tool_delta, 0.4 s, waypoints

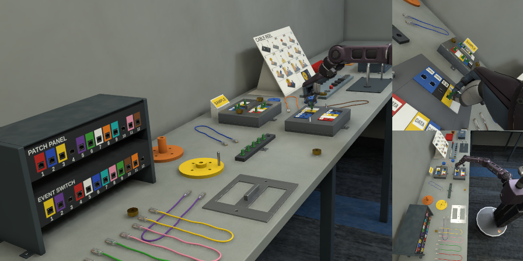R 386 455 1584, 0 100 0, -84 0 54, 0, tips 11 35 104, 16 46 105, 6 38 53, -9 36 47, -18 35 43. Base. Camera 529, -2 32 95, 100 8 0

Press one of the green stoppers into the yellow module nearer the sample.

R500500498t503508497i499492497m500500500r500500500l500499500 B500500500
